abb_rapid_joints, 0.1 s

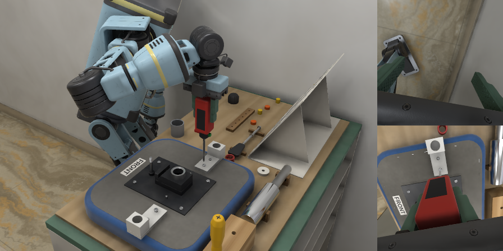R joints 111 101 -67 122 -78 109 -40, 290 -501 1094, 0 0 -100, 89 -46 0, 42. L joints 21 10 -118 22 -4 -17 92, -23 279 340, -4 9 -100, 50 87 6, 110. Torso joints 448. Base. Camera 313 -1421 1648, -6 84 -54, 100 7 0
T_ROB_R: MoveAbsJ [110.9,101.3,-66.6,121.8,-77.8,108.9,-40.1], vmax, fine, tool0;
T_ROB_R: g_MoveTo 41.8;
T_ROB_L: MoveAbsJ [20.8,10.1,-118.3,21.9,-3.5,-16.9,91.7], vmax, fine, tool0;
T_ROB_L: g_MoveTo 110.0;
Set_torso [447.6];
Set_base [0.0,0.0,0.0];

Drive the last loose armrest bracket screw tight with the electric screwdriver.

T_ROB_R: MoveAbsJ [112.0,102.1,-63.7,119.1,-76.7,113.0,-42.7], vmax, fine, tool0;
T_ROB_R: g_MoveTo 31.8;
T_ROB_L: MoveAbsJ [20.7,9.9,-118.3,21.5,-3.6,-16.7,91.8], vmax, fine, tool0;
